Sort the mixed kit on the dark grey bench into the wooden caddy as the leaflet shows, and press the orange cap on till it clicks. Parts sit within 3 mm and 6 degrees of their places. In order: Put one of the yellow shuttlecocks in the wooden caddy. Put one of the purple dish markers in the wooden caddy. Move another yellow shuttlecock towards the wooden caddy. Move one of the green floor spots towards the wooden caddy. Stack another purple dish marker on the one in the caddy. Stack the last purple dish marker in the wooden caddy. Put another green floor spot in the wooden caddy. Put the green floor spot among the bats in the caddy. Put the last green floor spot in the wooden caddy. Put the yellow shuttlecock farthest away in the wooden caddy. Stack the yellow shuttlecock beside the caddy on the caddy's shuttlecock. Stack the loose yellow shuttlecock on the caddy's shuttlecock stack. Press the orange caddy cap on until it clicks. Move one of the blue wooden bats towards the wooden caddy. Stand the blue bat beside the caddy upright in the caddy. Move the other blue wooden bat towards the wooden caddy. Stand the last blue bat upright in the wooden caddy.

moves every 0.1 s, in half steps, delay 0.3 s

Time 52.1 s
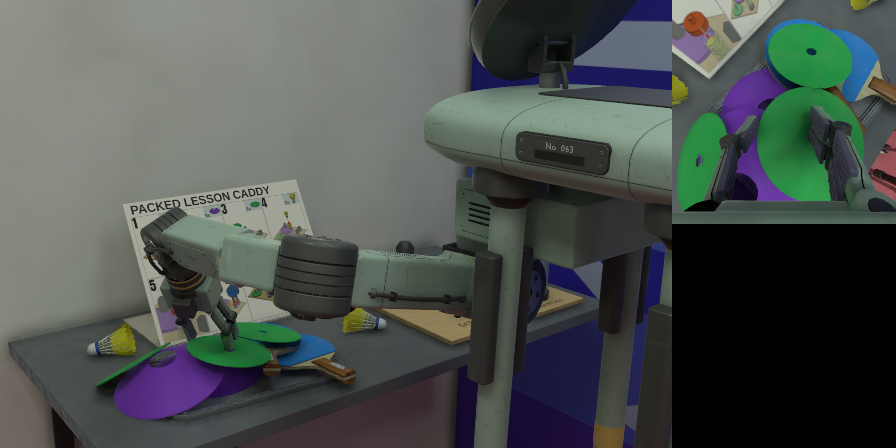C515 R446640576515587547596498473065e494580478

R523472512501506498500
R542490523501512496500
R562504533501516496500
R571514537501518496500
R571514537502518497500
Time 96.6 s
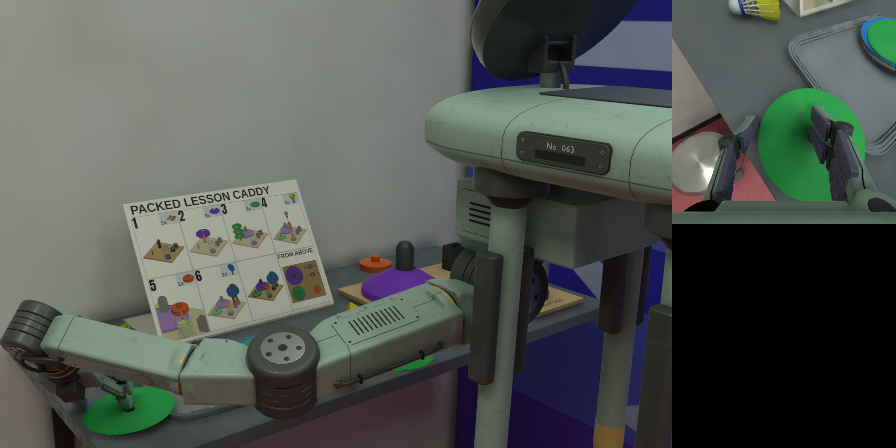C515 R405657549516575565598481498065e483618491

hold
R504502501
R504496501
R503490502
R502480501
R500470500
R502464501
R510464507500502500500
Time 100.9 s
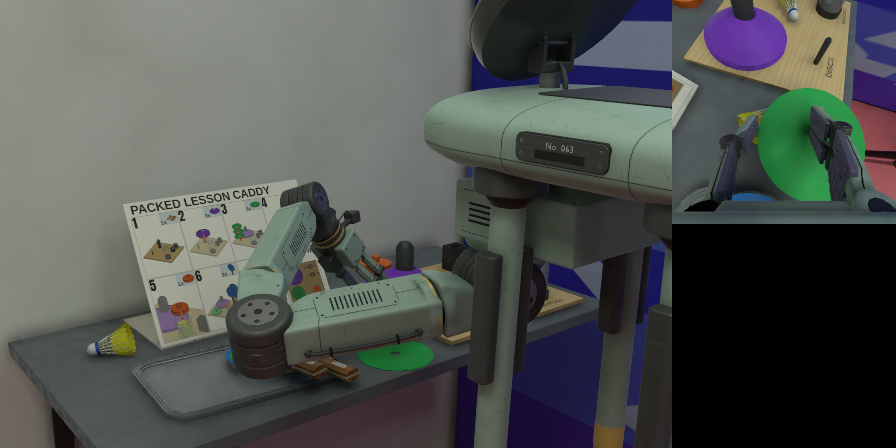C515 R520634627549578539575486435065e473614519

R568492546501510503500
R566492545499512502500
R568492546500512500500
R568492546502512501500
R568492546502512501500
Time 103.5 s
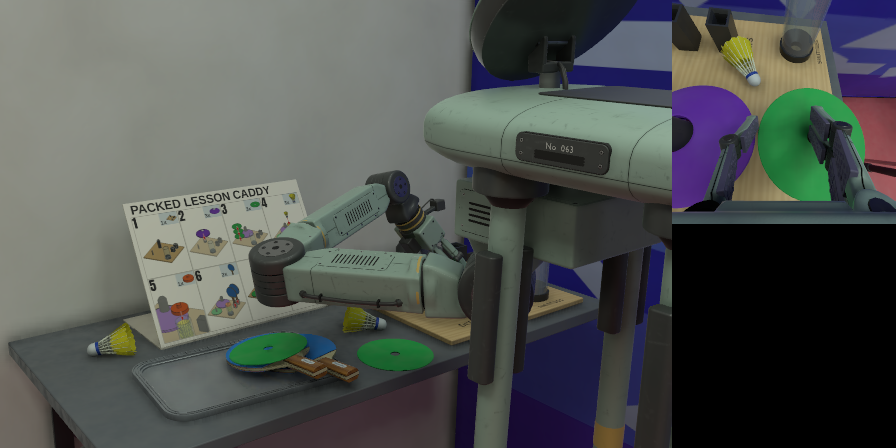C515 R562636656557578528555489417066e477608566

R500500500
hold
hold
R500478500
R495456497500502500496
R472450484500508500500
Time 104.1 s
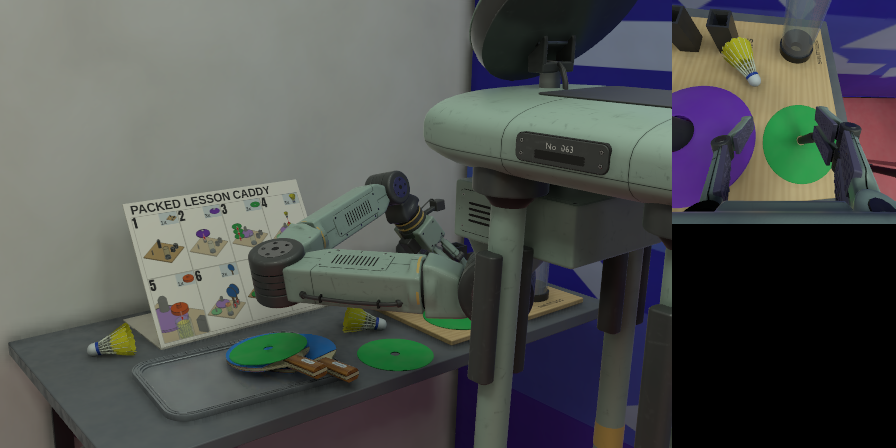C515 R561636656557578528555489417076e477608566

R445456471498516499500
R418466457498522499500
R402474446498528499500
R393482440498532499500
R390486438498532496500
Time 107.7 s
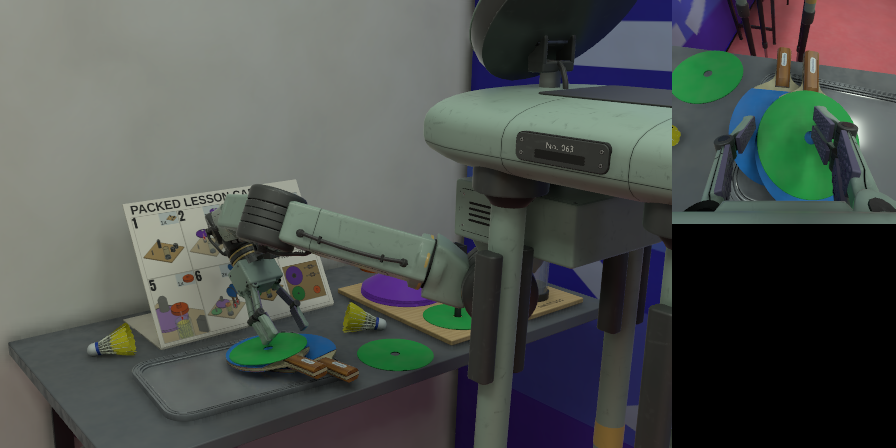C515 R477648602549569447428497430072e476582552

hold
hold
R500504500501500498490
hold
hold
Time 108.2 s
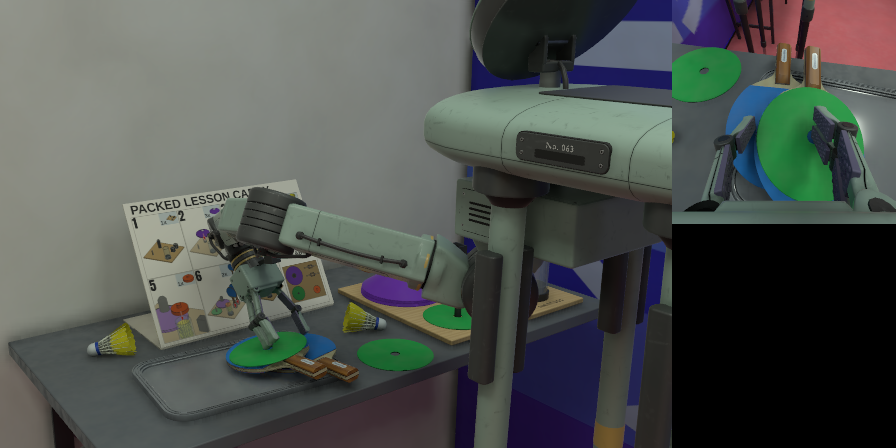C515 R477650602548569446428497431072e475583553

R501504498
hold
hold
hold
hold
R499498497
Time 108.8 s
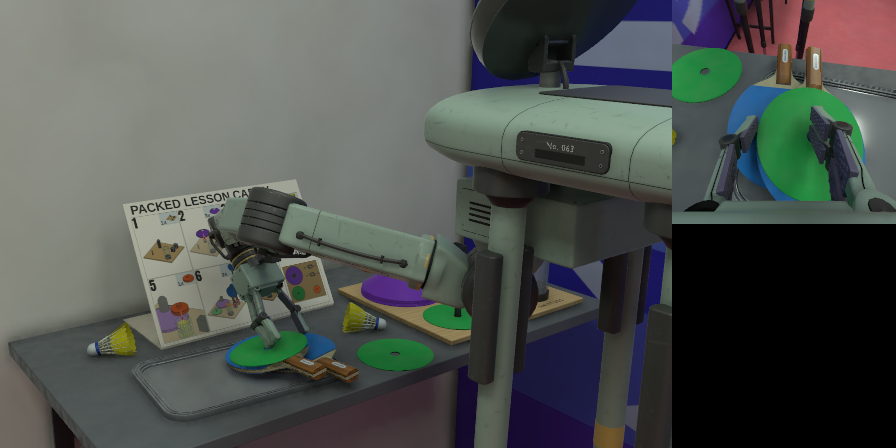C515 R477650602548569446428497431065e475583553

R499492497
R501486498
R500480500
R500472500
R502464501
R513462506501500503500
R519472508e508474503
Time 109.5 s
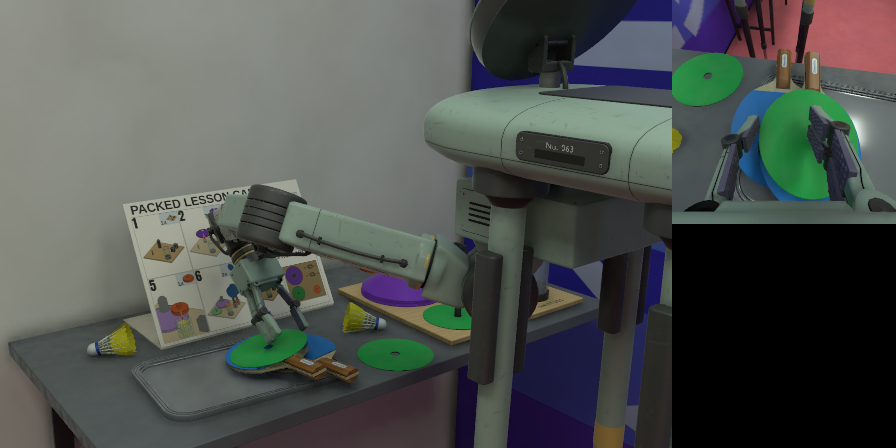C515 R477646602549569447428498431062e476582552

R511486505500502500500
hold
hold
hold
R494488501498490499510
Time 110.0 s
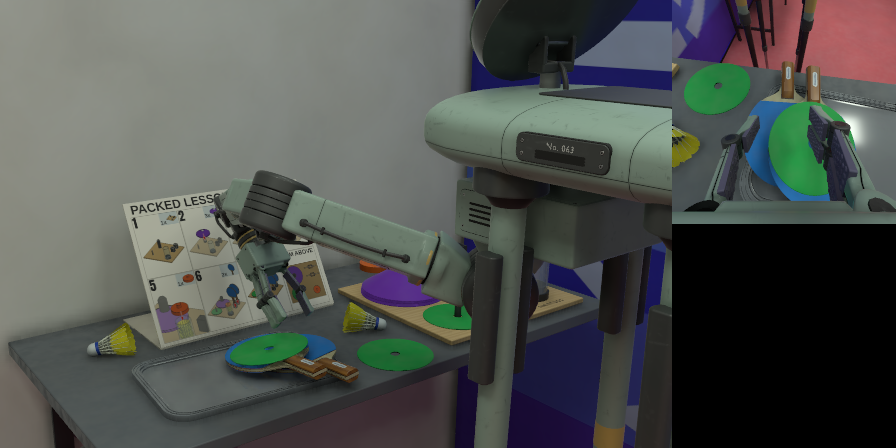C515 R480640603548570446427497432062e477576552

R489480502497480501500
R482480505494466501500
R478488507493456500500e498500492
R474494507493452500500
R473494509492450502500
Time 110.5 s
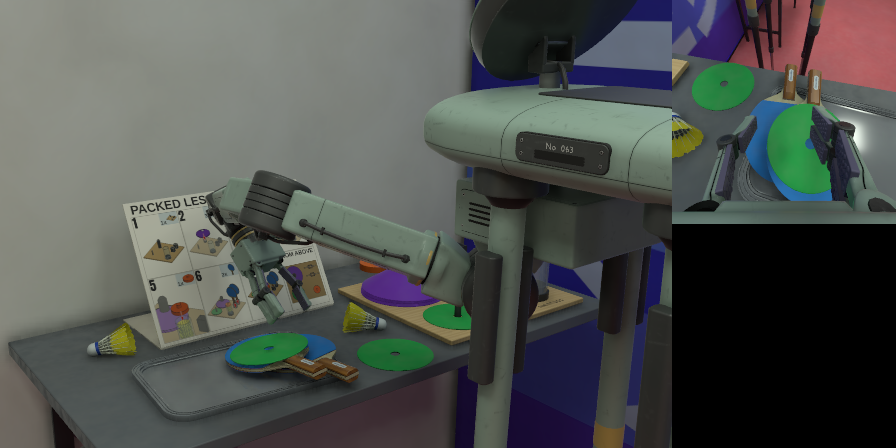C515 R478637604553569450434496425072e477576551

R475494510493450500500
R473494509493450500500
R474494507493456500500
R480496506493462500500e499496480
R488498504496476499500e500494488
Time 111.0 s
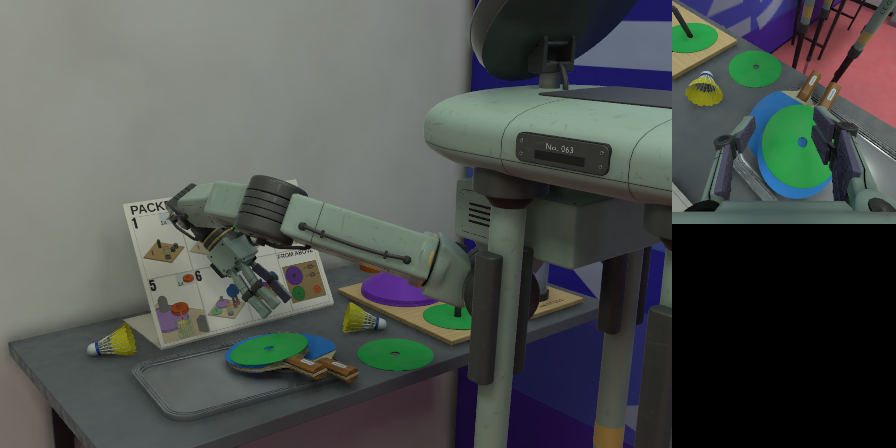C515 R471635606571566476478489403072e476578546

hold
hold
hold
hold
R506520499
R510542499
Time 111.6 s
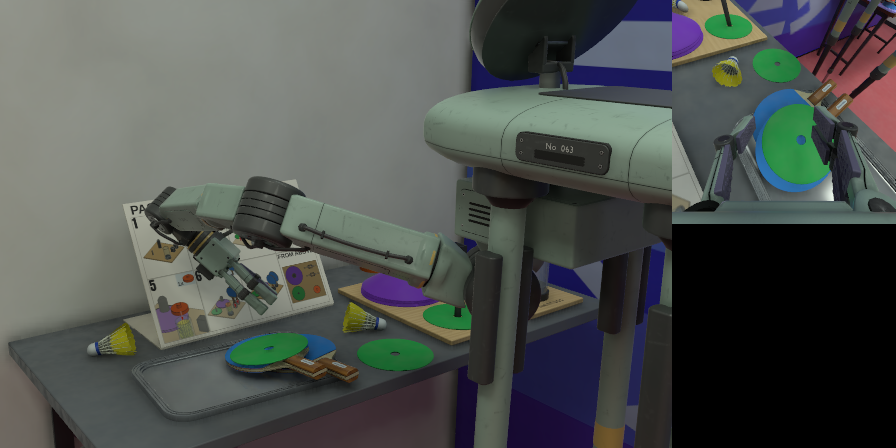C515 R468634607574566487496485401072e475577543

R511560498499502502500
R511562498
R510548499499500502500e496514502
R506530499
R504516501
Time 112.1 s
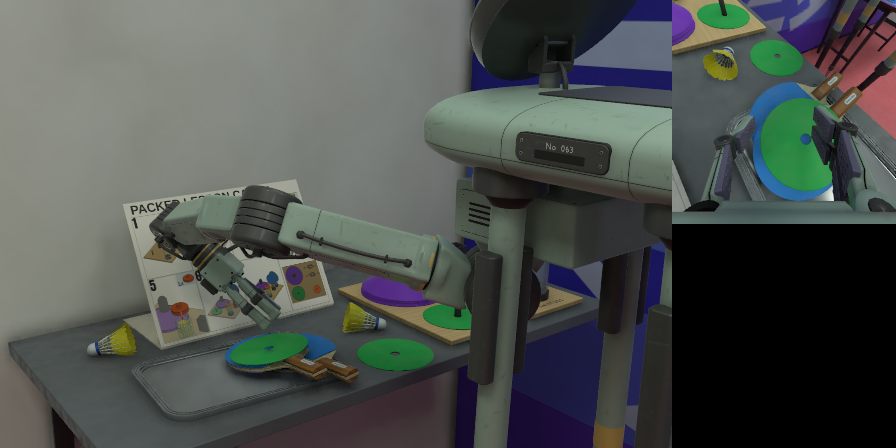C515 R470645607574566486495485401072e474582543

R503514499
R503514499
R501514498
hold
R500504500
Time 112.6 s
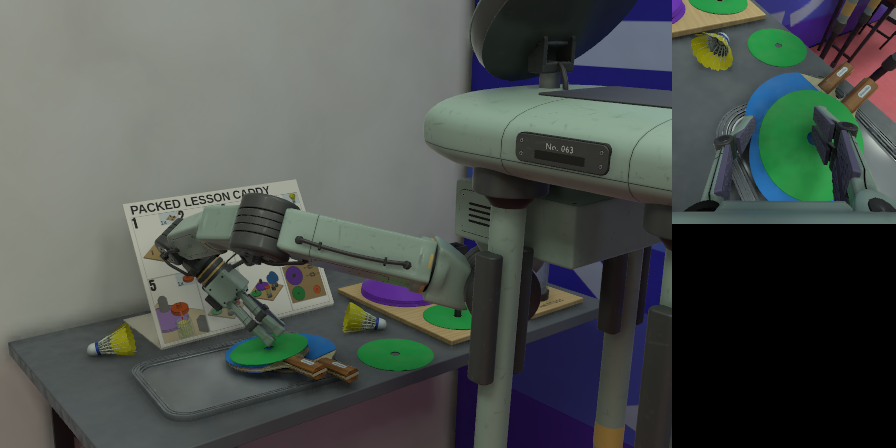C515 R471650607574566486496485401072e474583543

R500504500500500500490
hold
hold
hold
hold
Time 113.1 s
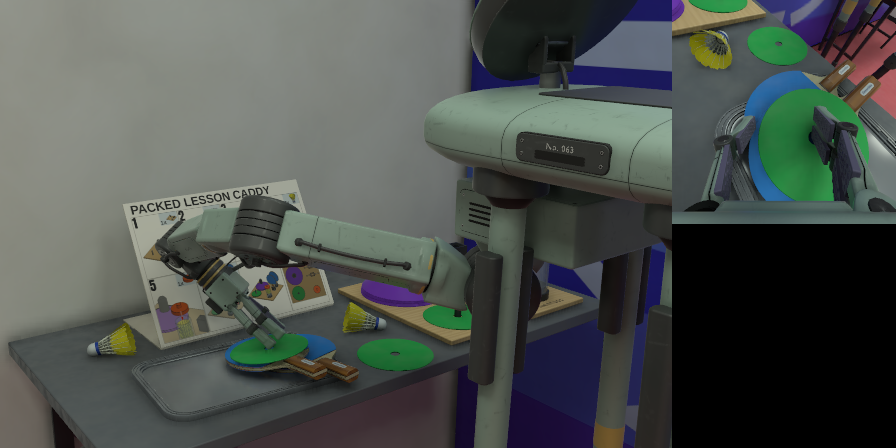C515 R471651607574566487496485401072e474584542

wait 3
R501500498
R501492498
R501486498
R500480500
R500474500
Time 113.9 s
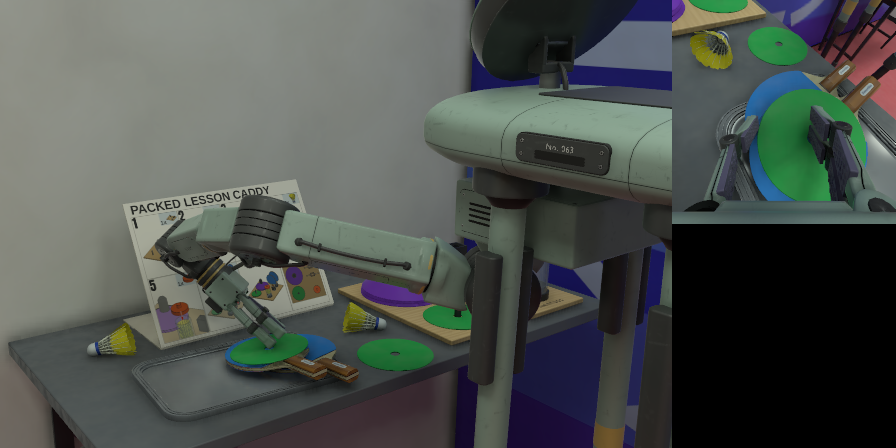C515 R471651607574566487496485401065e474584542

R502466501
R511462505500502500500
R522466510500506500500e508472505
R541476517499510502500
R561484528501512503500
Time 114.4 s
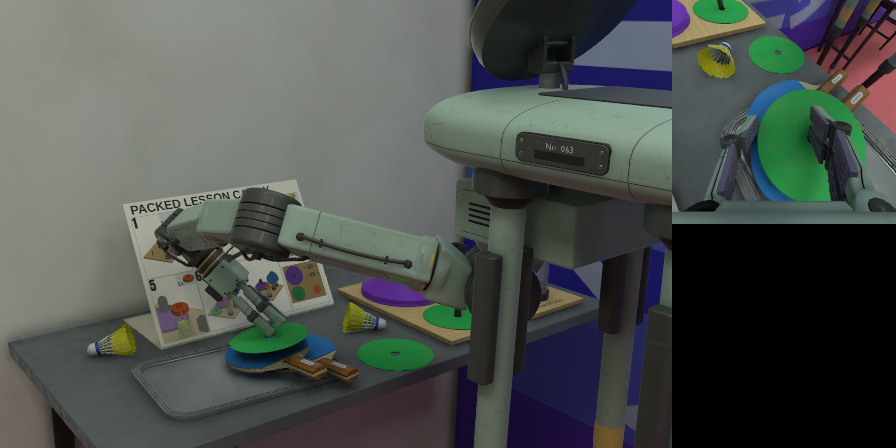C515 R472644607574566487496485401064e474581541

R572490532502514504500
R572492532503516502500e510480521
R572492532503516502500e511478526
R572492532503516502500e509486527
R575492532503516502500e502504523
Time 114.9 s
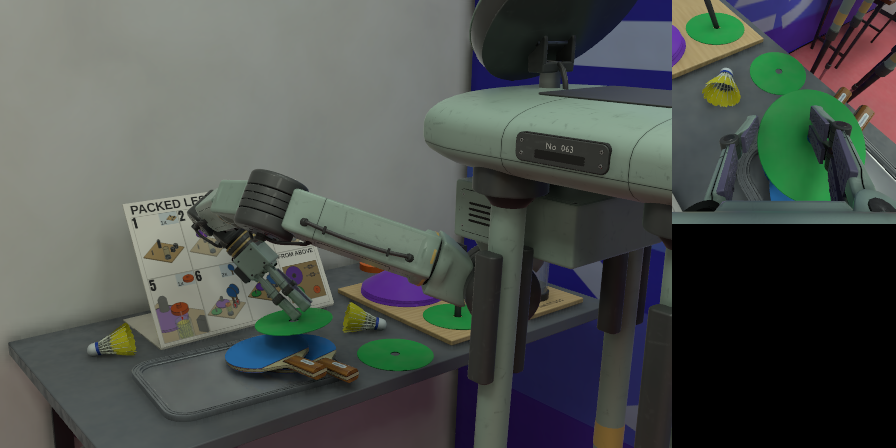C515 R486639613570568480486486402064e476574544

R572492532502514504500e501510524
R572492532502514504500
R574492534502516501500
R574492534502516501500
R573492531503516502500e507512540
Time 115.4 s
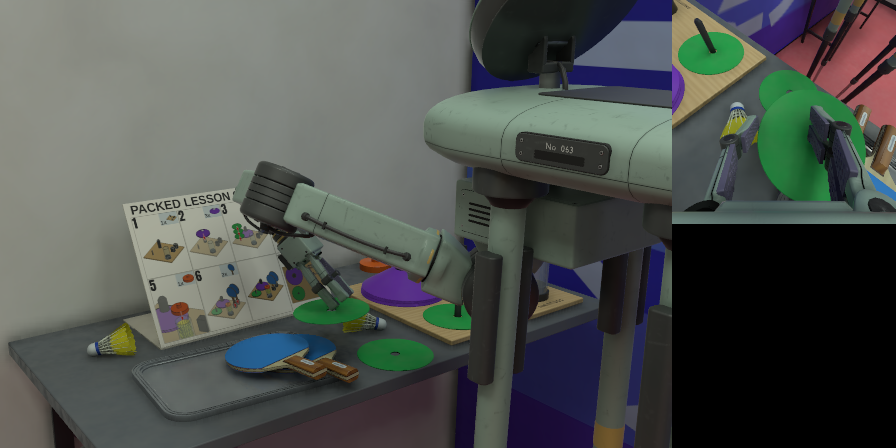C515 R507637622564571471471487405064e478572552

R573490531502516504500e509512541
R572490532502516504500e516504549
R574492534503514502500e521496552
R574492534503514502500
R572492532503514502500
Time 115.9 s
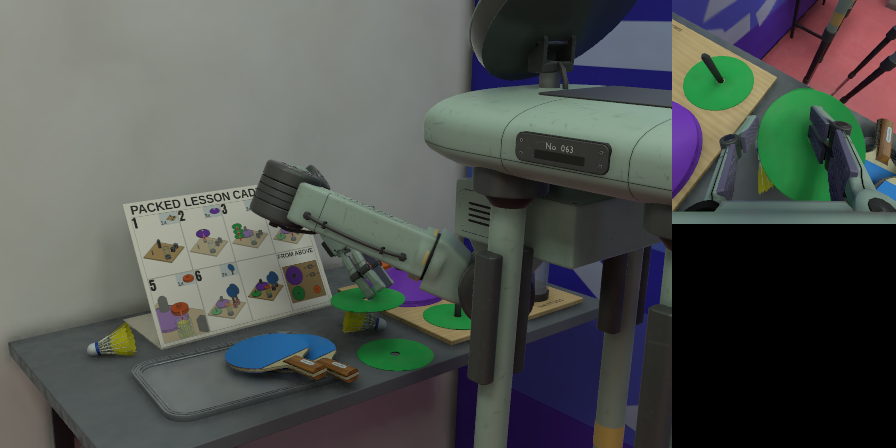C515 R525634630558573464458488410064e481574562

R572492532503516502500
R572492532502516504500e537494557
R575492532502516504500e543492559
R576492533503514502500e545494560
R572492532503514502500
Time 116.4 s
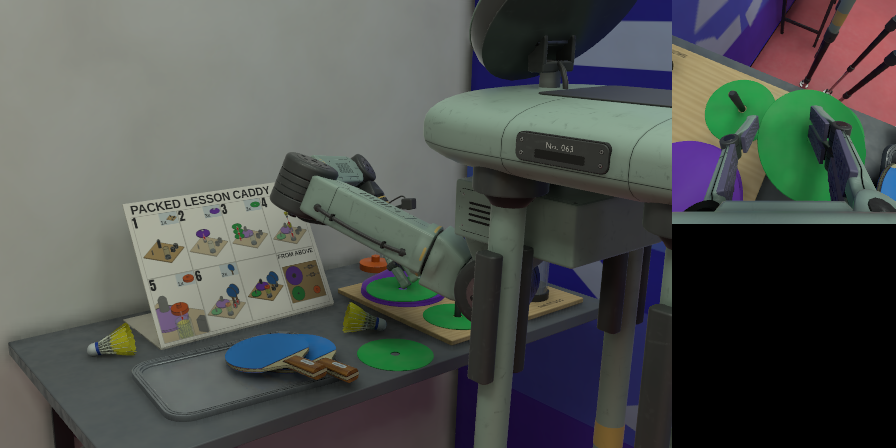C515 R546632639549576457445489417064e489573580

R570492531503514502500
R569494530502514504500
R561494528502514504500
R554494523503512502500
R538496518502508501500e535498527
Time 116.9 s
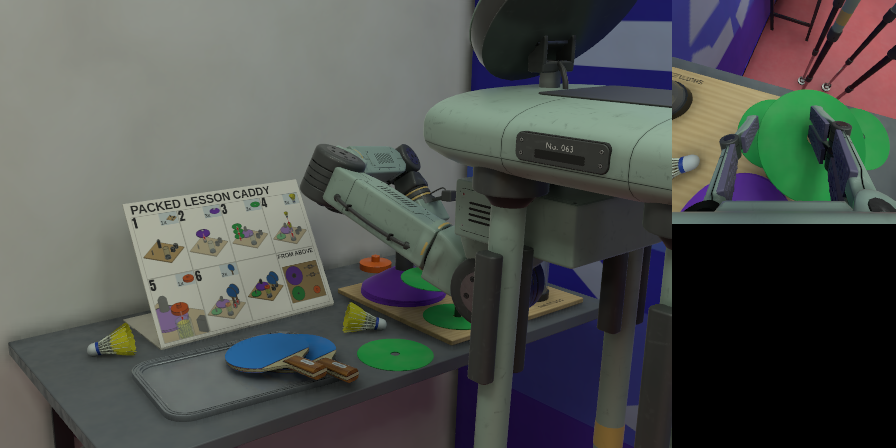C515 R563630647542578453435489425064e499573592

R530496512502506501500
R515498507
hold
hold
R500500500
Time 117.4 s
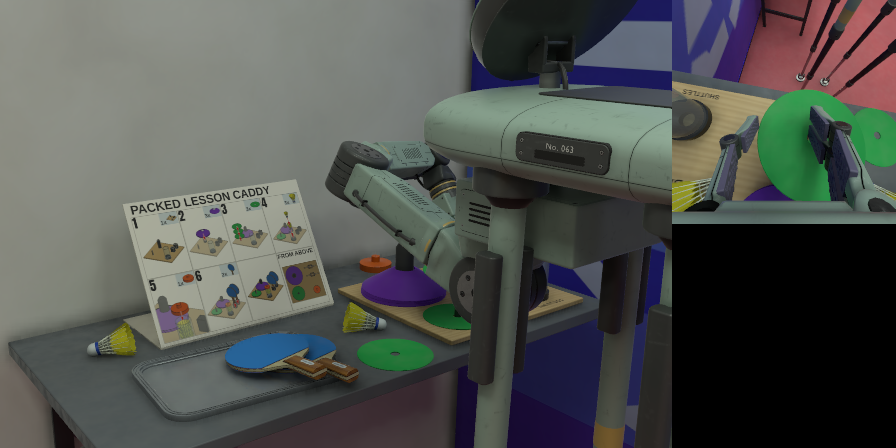C515 R575629652536579451429489431064e510573602

hold
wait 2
R500512500495500497500
R500526500493502493500
R499528502494502494500
R500522500497500498500
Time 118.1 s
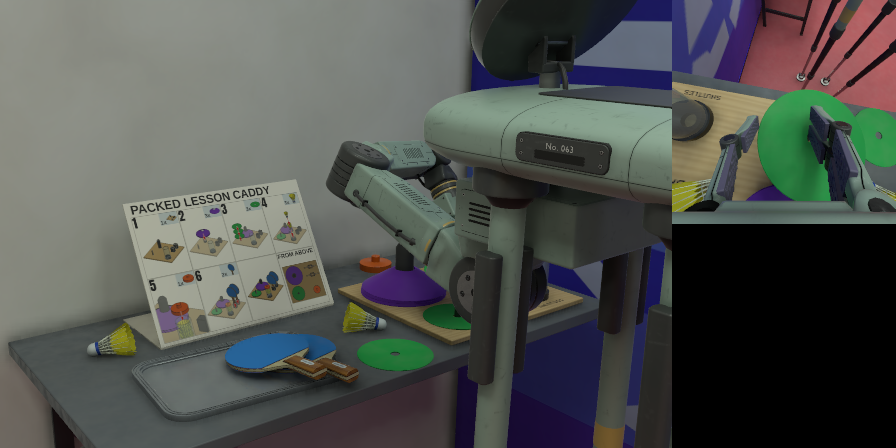C515 R575629652536579451429489430064e511573602

R501516498498500499500
R500514500
hold
R500504500500500500512
hold
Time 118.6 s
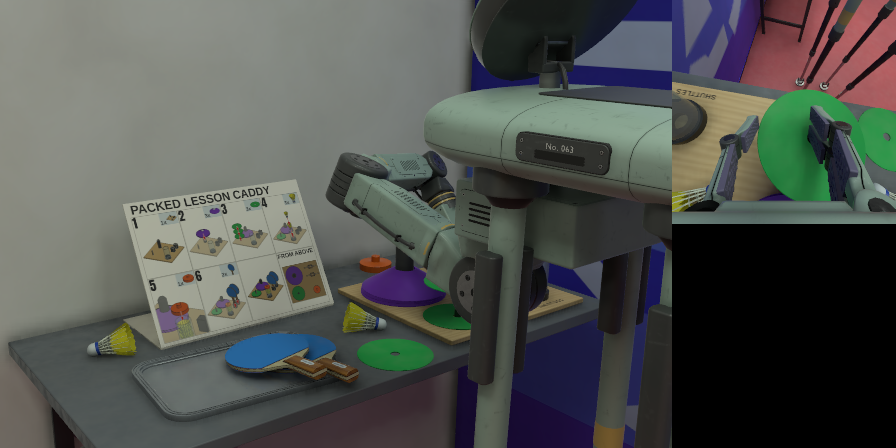C515 R575635652538576447428489431064e510579604

hold
hold
hold
hold
R499484494
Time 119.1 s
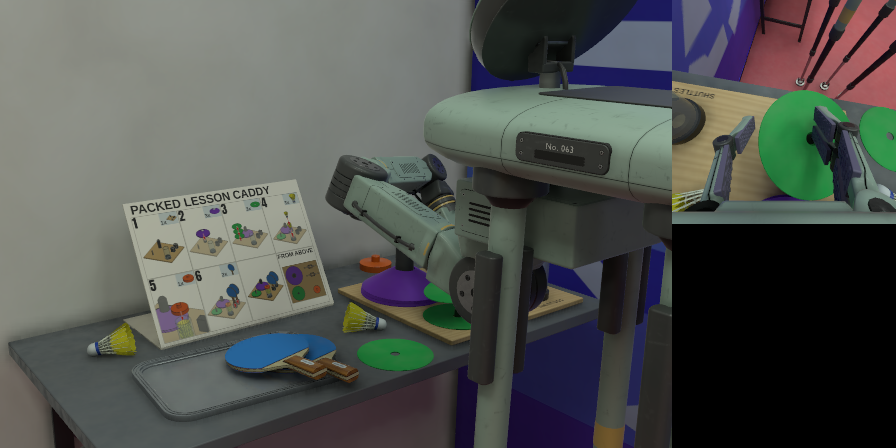C515 R575636652539576447428489432076e510580605

R497472486
R495478468e482474476
R493494455
R495508463
R498514484
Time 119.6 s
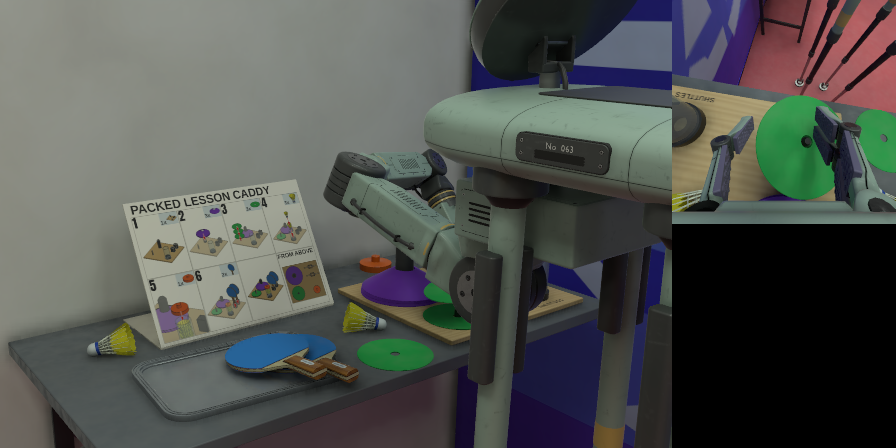C515 R575633649538576447428489432076e508576602

R499520497
R500522500
R500522500
R500518500
R500510500
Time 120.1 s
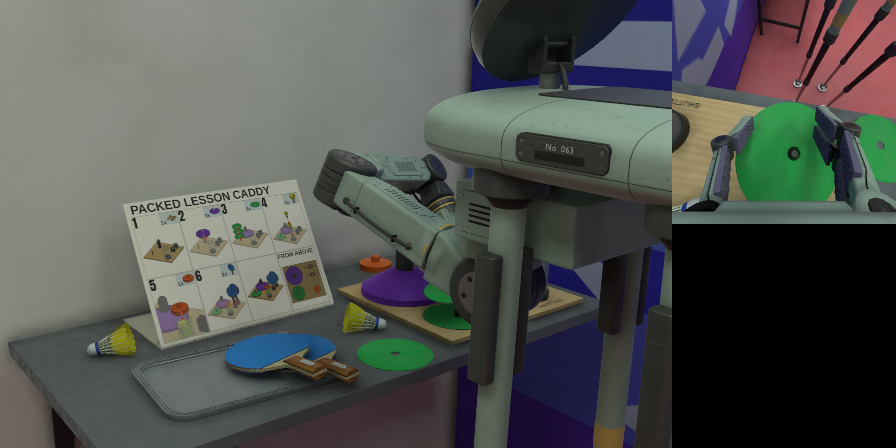C515 R574636644539576447428489432076e505576599

R500502500
R500486500
R500474500
R500468500
R500472500
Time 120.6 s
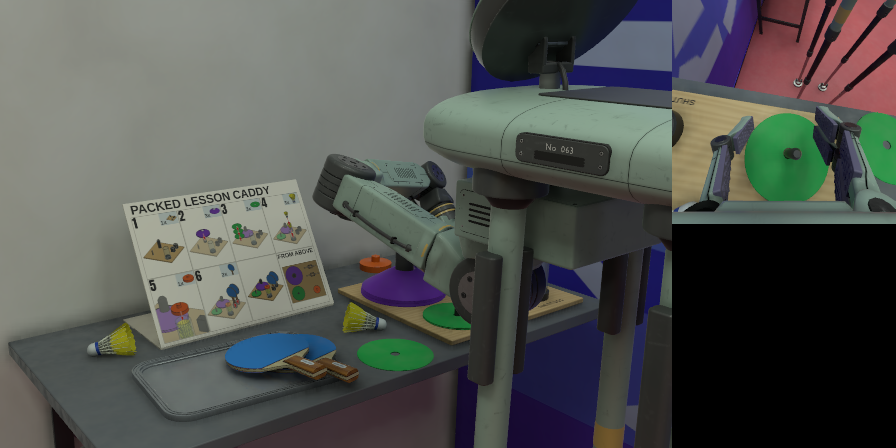C515 R574638644539576447428489432076e505578599

R500484500
hold
R500500500
hold
R498498499500500500496
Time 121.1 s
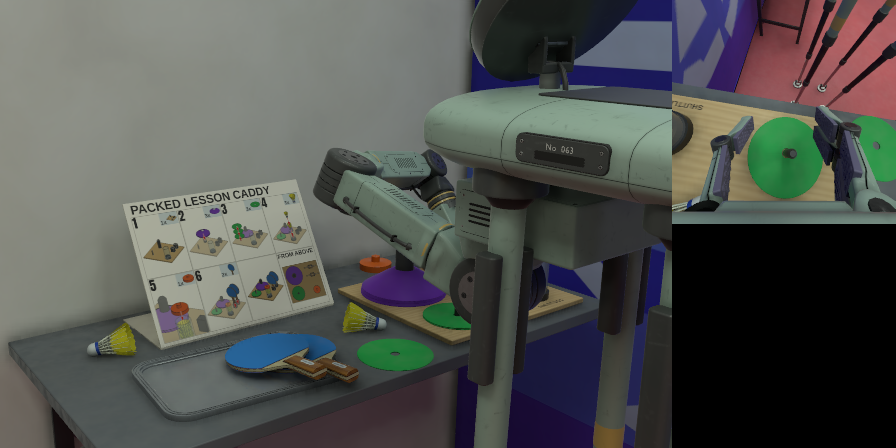C515 R574632644538576447428489432076e505576599

R489492491e493486488
R476488478502500501500
R450500453
R424518429503500502500
R410530415503500502500e420516407
R408530414503500502500
R413530417503500502500
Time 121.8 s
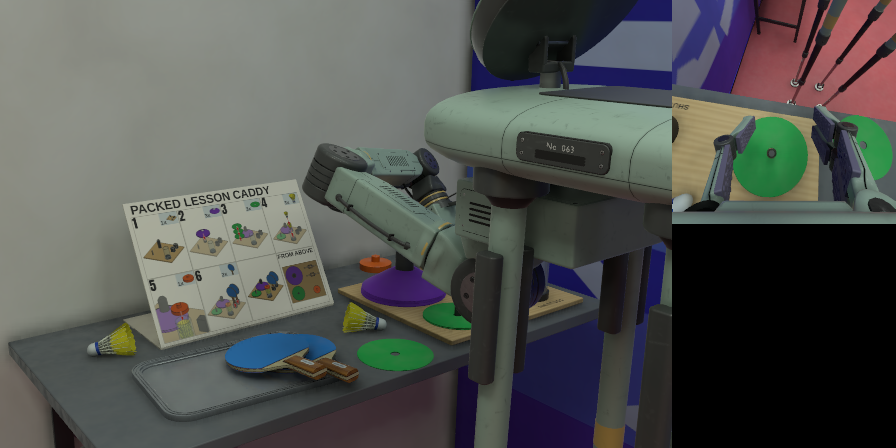C515 R566632637538577448428489431072e500573593

R415528421
R433522438502500501500e468500424
R455514456
R476508478
R493504493499502502500
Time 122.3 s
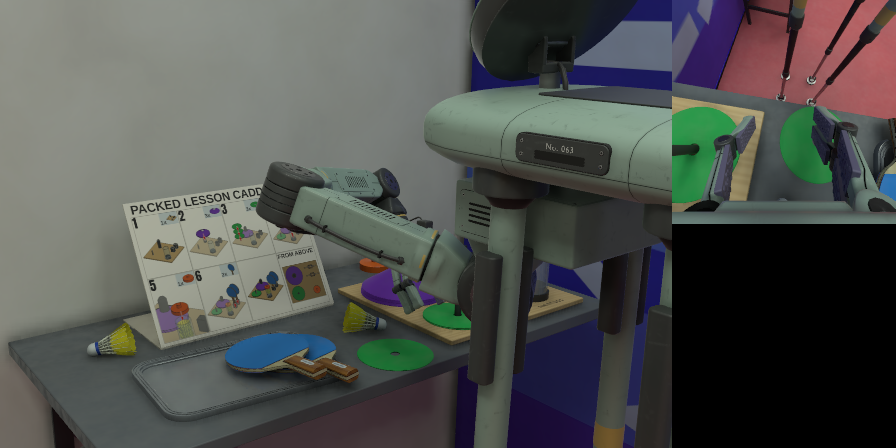C515 R543640615537579451429491430072e482576567

hold
R500500500
hold
hold
hold
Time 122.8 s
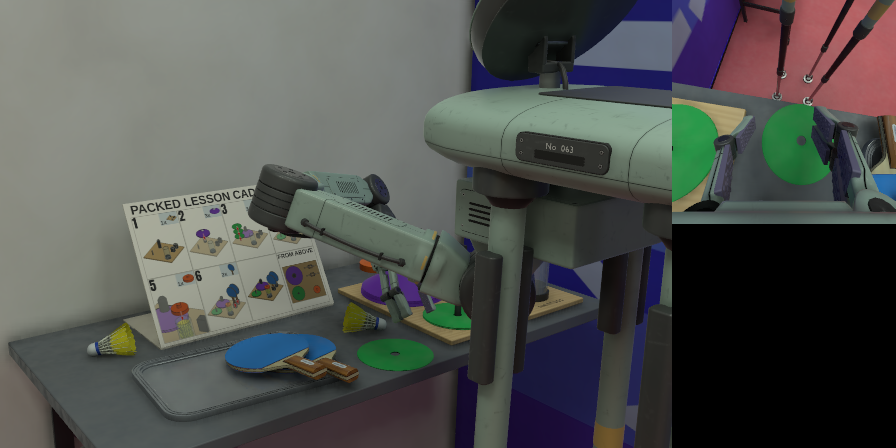C515 R539641611536579451428490431072e480575560

R499520502
R499542502497498501500
R499558502
R501560503496500502500e498528518
R499548502e500518514
R499530502
R500518500
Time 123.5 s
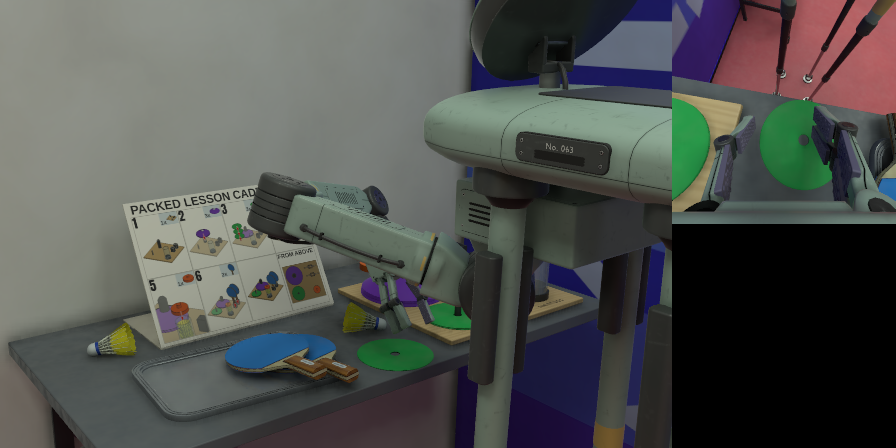C515 R539650611536579450429489430072e479581563

R500514500
R500514500
R500512500
R500508500
R498508499
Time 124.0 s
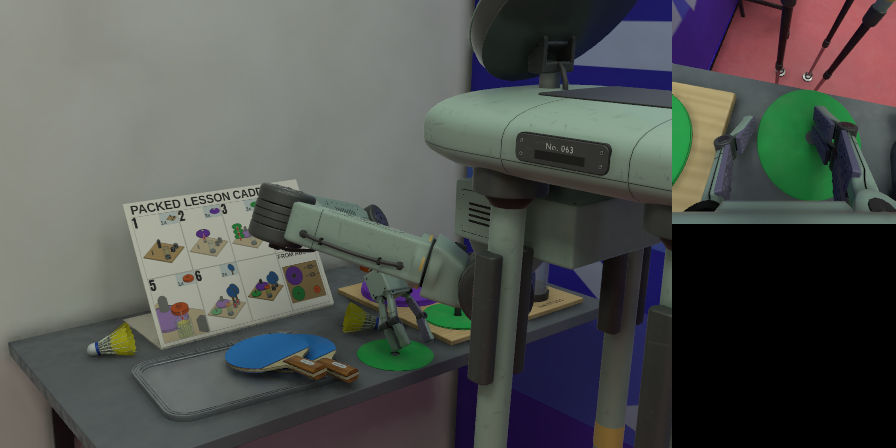C515 R539657611536578449429488431072e479583565

R498508499499500502490
hold
hold
hold
hold
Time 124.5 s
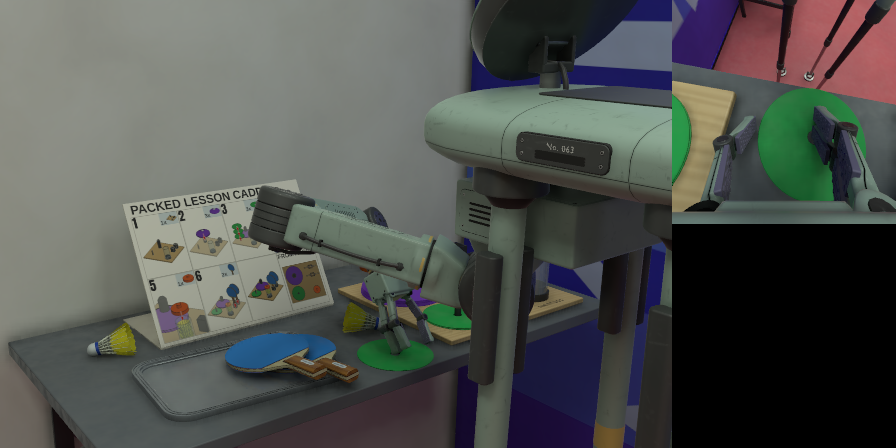C515 R539658612537579450429489431071e478584564

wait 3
R498502496
R498496496
R498490496
R499482497
R500472500
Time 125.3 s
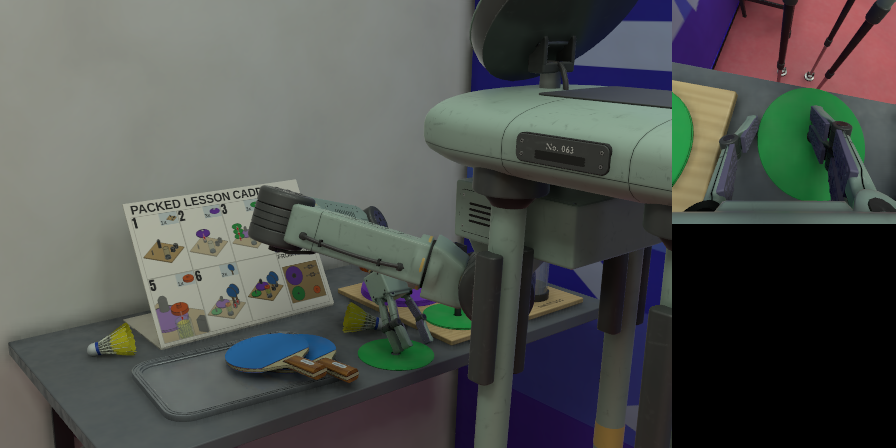C515 R539658612536579450429489431065e479584564

R502466501
R503460502
R504456505e507472500
R510450514
R517446521
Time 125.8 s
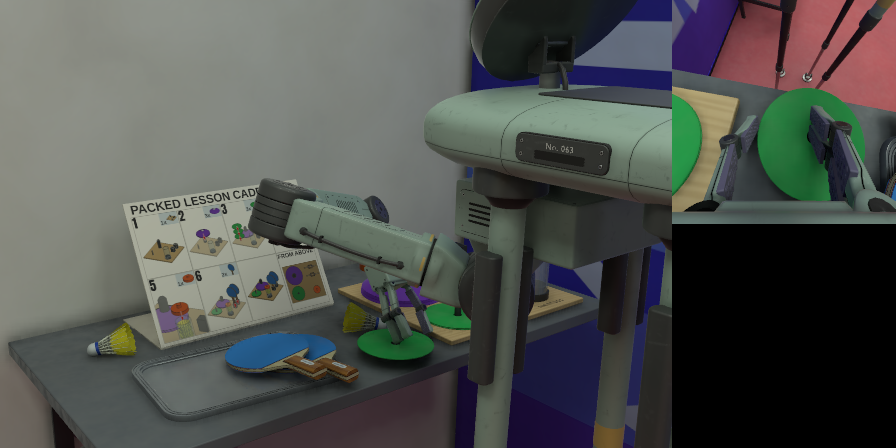C515 R539651612536579450429488431065e479581563

R524438525
R525434528
R530432531e523470527
R532438535e527470532
R538450544e530478541
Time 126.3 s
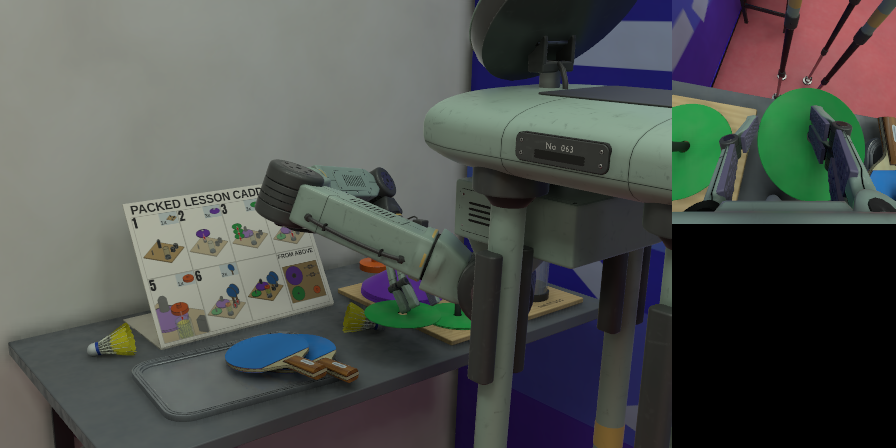C515 R544635617535579450429488431065e483573567

R546466551e533490552
R551484557e536500559
R553494558e537506560
R555502559502498501500e539510561
R553508558e540512557
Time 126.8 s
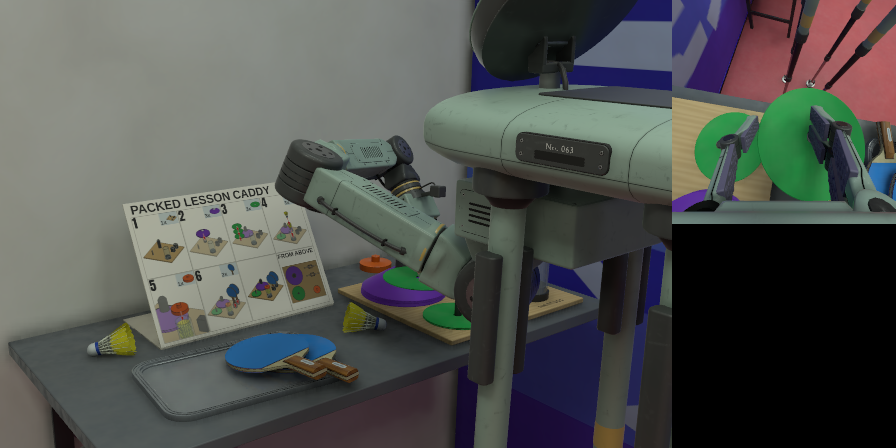C515 R554623629535579449429488431065e492569580

R550514559e542516556
R548520555e541520551
R542522546503500499500e537518543
R536520540e532516535
R525516531
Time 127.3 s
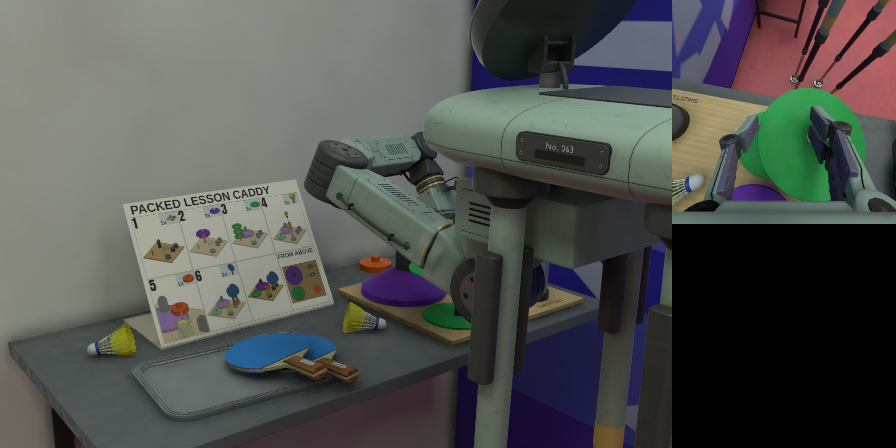C515 R567625643535579450429487430065e501571593

R521512523
R510506511
hold
hold
R500500500
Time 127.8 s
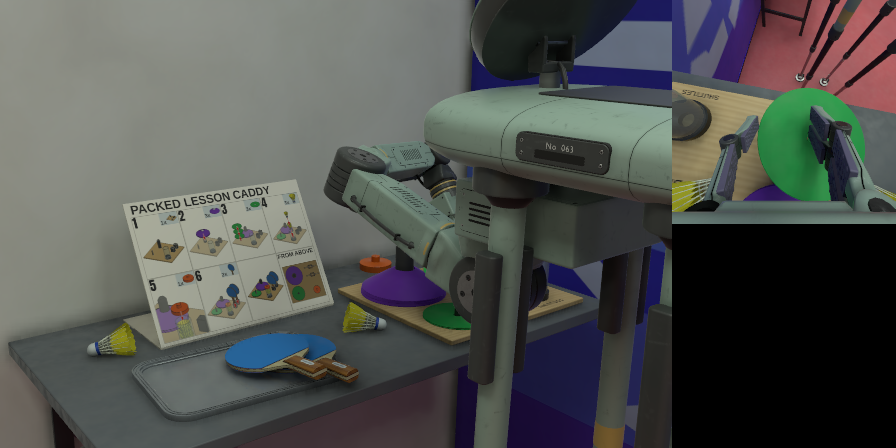C515 R575629652536579450429488430065e509576602

hold
hold
R499514502498500499500
R501526503
R501528503498500499500
R499522502
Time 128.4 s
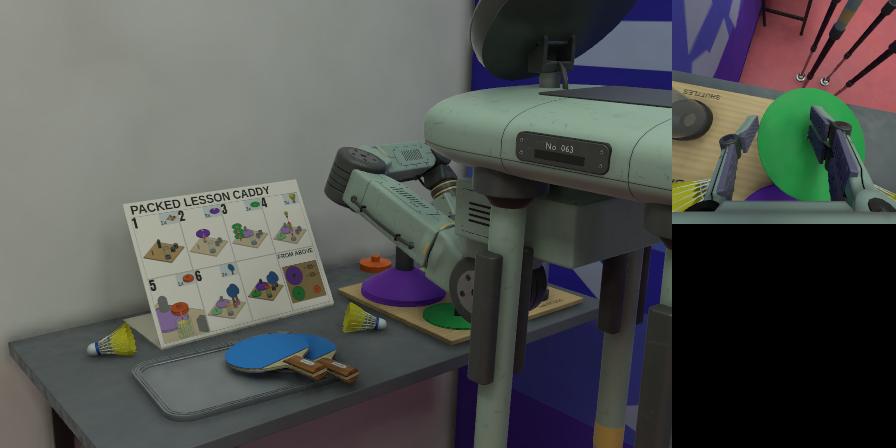C515 R575629652536579451429489430065e510576603

R498518499
R500516500
R500510500
R500502500500500500512
hold
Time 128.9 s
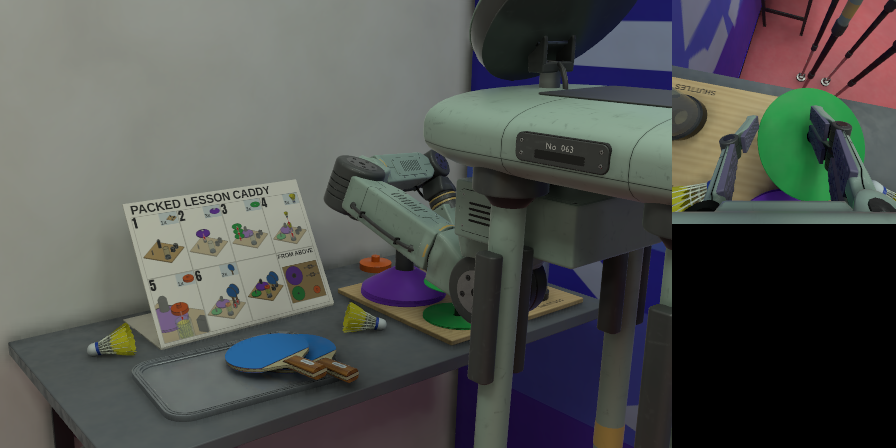C515 R575636652536579450429488430065e509580604

hold
hold
hold
hold
R500478500
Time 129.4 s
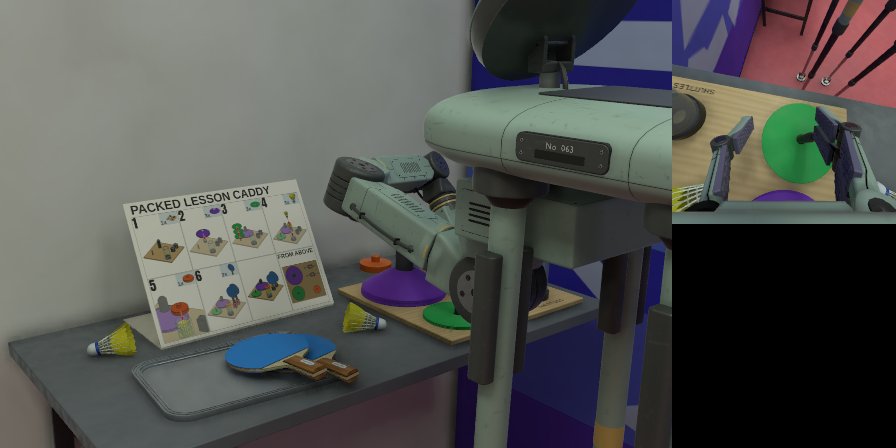C515 R575636652536579450429488430077e509580604

R494456498500500500508
R464456489504494505500e481462471
R430472479505488510500e460456448
R401488469507484514500e445458431
R387498465510482518500e436476423
R379502462510480521500e432490413
